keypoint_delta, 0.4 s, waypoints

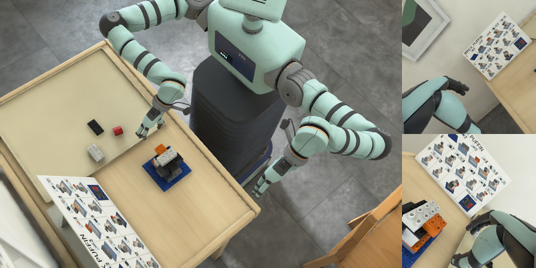R -73 1323 668, -1 100 0, -77 -1 -64, 50, tips 13 10 105, 17 72 106, 4 73 105. L 260 1105 418, 0 100 0, 72 0 69, 81, tips 13 10 103, 18 -89 104, 3 -90 105. Base. Camera 2324, 6 89 45, 100 -7 0

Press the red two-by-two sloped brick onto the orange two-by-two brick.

R409557613509500502497501501t500497500i500499500m500498500 L500500500500500500500500500 B500500500
